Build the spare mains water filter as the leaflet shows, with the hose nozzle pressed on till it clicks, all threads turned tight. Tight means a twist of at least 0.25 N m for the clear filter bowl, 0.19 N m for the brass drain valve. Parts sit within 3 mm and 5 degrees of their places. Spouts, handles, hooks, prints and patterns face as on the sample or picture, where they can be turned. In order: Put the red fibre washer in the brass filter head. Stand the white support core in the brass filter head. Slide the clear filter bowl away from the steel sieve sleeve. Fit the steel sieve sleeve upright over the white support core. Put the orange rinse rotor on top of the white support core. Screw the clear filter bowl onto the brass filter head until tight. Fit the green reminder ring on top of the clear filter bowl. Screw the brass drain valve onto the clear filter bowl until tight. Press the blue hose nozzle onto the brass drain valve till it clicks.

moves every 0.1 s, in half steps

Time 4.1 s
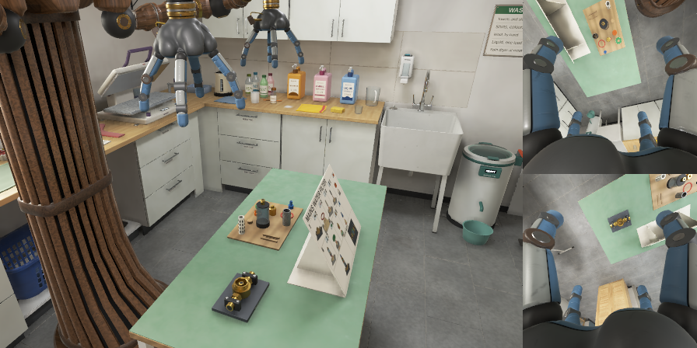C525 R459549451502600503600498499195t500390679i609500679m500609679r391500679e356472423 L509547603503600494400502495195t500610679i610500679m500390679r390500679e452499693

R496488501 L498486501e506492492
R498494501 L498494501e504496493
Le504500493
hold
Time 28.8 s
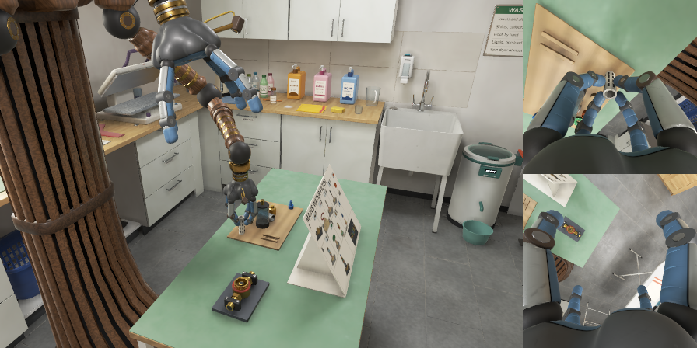C525 R473547419530594485450503414195t500390679i609500679m500609679r391500679e358477384 L479690550499600500443500418028t500523679i525500679m500476679r475500679e441590643

Lt500494500i494500500m500505500r506500500
Lt500494500i494500500m500506500r506500500
Lt500497498i496500498m500504498r504500498
Lt500493495i490500494m500511494r511500494
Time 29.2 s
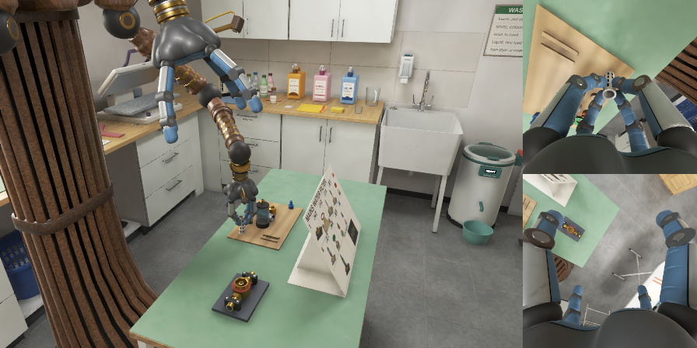C525 R473547419530594485450503414195t500390679i609500679m500609679r391500679e358477384 L479690550499600500443500418020t500519681i520500680m500479680r480500680e441589643

Lt500488492i483500489m500517489r517500489
L498496501t500487492i482500489m500519489r519500489
L498476501r518500490
L498452501
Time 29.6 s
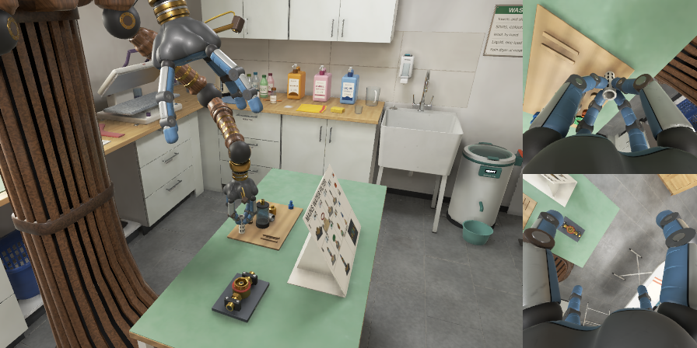C525 R474547419530594485450503414195t500390679i609500679m500609679r391500679e358477384 L479688550499600500443500418018t500518678i519500678m500480679r481500679e441589643

L498424499500506500500t500488494e521472511
L498408486500514500500i483500491e536462505
L502428452500520500500e548472469
L501460417501522502500e553486428
